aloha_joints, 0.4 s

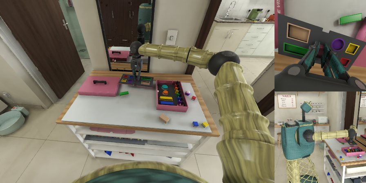R joints 98 30 81 84 97 86 -109, 849 -91 110, 0 0 -100, 30 95 0, 16. Torso joints 584. Base. Head -7 43. Camera 133 -10 618, 73 -9 -68, -12 -99 0
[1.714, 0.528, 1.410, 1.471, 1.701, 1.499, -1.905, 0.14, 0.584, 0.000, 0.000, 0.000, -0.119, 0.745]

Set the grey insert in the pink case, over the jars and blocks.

[1.751, 0.618, 1.396, 1.569, 1.720, 1.506, -1.626, 0.08, 0.584, 0.000, 0.000, 0.000, -0.118, 0.745]
